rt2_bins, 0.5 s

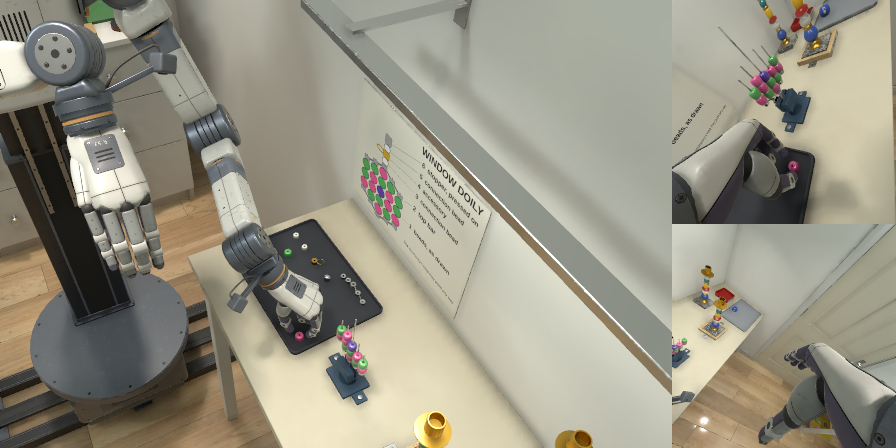R 618 91 494, 0 0 -100, 100 0 0, 96, tips 15 -12 123, 21 106 124, 4 106 125, -13 107 122, -28 104 102. L 583 340 39, 0 0 -100, -70 -72 0, 13, tips 15 -27 124, 15 -67 126, 6 -43 74, -10 -40 66, -21 -39 60. Camera 1181 33 1095, -57 35 -74, 47 88 6

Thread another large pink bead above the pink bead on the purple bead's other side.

0 128 128 128 128 128 128 0 128 128 128 128 128 128 128 128 128 128 128 128 128 128 128 128 129 118 128 128 128 221 128 128 128 128 128 128 128 128 128 128 128 128 128 128 128
